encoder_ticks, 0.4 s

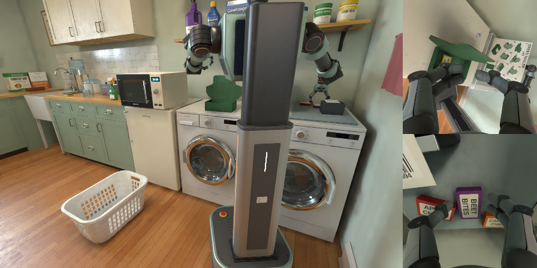R joints 33 48 53 38 -86 -87, 527 -653 904, 15 -8 -99, 49 87 0, 63, tips 0 -40 146, 12 40 147, -12 39 146. L joints 65 7 63 45 -111 104, 687 150 1179, 19 -61 -77, -12 -79 60, 16, tips 0 17 130, 12 -16 130, -12 -16 131. Torso joints 745. Base. Camera -824 282 1195, 94 -3 -35, -5 -100 -3
2425,2589,2651,2479,1074,1060,63,0,-40,146,12,40,147,-12,39,146,2792,2123,2763,2563,787,3236,16,0,17,130,12,-16,130,-12,-16,131,745,0,0,2048

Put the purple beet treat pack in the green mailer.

2424,2576,2620,2470,1106,1048,63,0,-41,146,12,40,147,-12,39,147,2792,2124,2763,2563,787,3236,16,0,17,130,12,-16,130,-12,-16,131,745,0,0,2048
